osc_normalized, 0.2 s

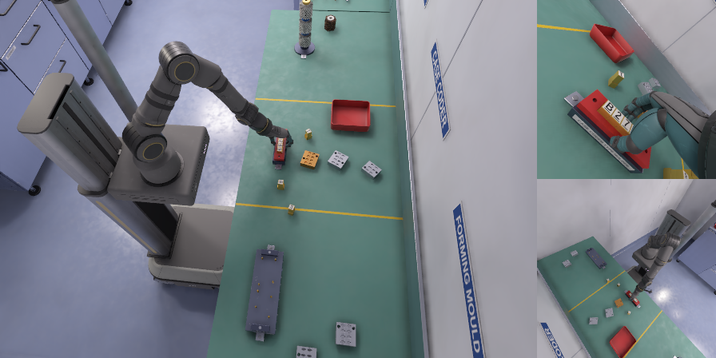R 440 204 41, 1 1 -100, 100 1 1, 32, tips 12 16 104, 20 61 105, 5 61 105. Base. Camera 549 -554 1142, -11 48 -87, 99 12 -6

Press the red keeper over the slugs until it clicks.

[-0.002, -0.001, -0.035, 0.000, 0.000, 0.000, 0.59, 0.022, 0.098, -0.085, -0.009, -0.058, -0.029, -0.006, -0.057, -0.031, 0.000, 0.000, 0.000]
